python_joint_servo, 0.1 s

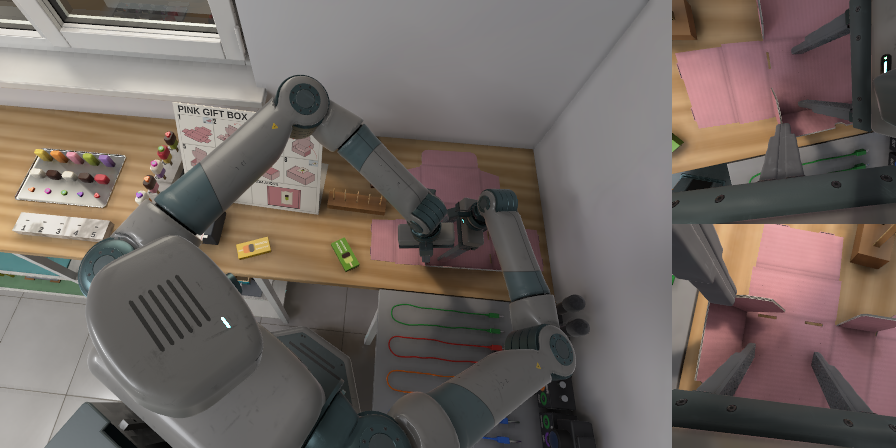R joints 61 32 -67 80 80 -88 -78, 640 -176 17, -13 23 -96, 86 51 0, 89. L joints 97 -2 -117 93 89 -53 127, 543 -158 85, 10 -18 -98, 50 -84 21, 0. Torso joints 732. Base. Camera 107 -161 1056, 35 24 -90, 57 -82 0
right.servo_j([1.061, 0.556, -1.176, 1.390, 1.391, -1.540, -1.367])
right.gripper.move(0.089)
left.servo_j([1.700, -0.043, -2.036, 1.623, 1.549, -0.918, 2.214])
left.gripper.move(0.000)
torso.move(0.732)
base.move(0.000, 0.000, 0.000)

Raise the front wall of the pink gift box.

right.servo_j([1.045, 0.551, -1.182, 1.373, 1.382, -1.521, -1.383])
right.gripper.move(0.090)
left.servo_j([1.692, -0.014, -2.041, 1.572, 1.581, -0.921, 2.125])
torso.move(0.730)
